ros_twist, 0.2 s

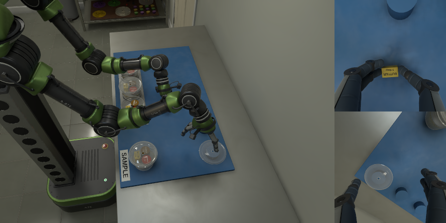R 663 -360 147, 0 0 -100, -73 69 0, 126, tips 0 -75 145, 12 74 147, -12 74 146. L 596 -46 35, 26 3 -97, -18 -98 -7, 31, tips 0 25 145, 12 -22 146, -12 -24 146. Base. Camera 425 -849 985, 12 61 -78, 99 -17 2

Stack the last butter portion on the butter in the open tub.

right_twist: {linear: {x: 0.000, y: 0.000, z: 0.000}, angular: {x: 0.00, y: 0.00, z: 0.00}}
right_gripper: {position: 0.126}
right_thumb: {thumb_x: 0.000, thumb_y: 0.000, thumb_z: 0.000}
right_index: {index_x: 0.000, index_y: 0.000, index_z: 0.000}
right_middle: {middle_x: 0.000, middle_y: 0.000, middle_z: 0.000}
left_twist: {linear: {x: 0.000, y: 0.000, z: 0.000}, angular: {x: 0.00, y: 0.00, z: 0.00}}
left_gripper: {position: 0.014}
left_thumb: {thumb_x: 0.000, thumb_y: -0.006, thumb_z: -0.005}
left_index: {index_x: 0.000, index_y: 0.008, index_z: -0.001}
left_middle: {middle_x: 0.000, middle_y: 0.010, middle_z: 0.000}
cmd_vel: {linear: {x: 0.000, y: 0.000}, angular: {z: 0.00}}
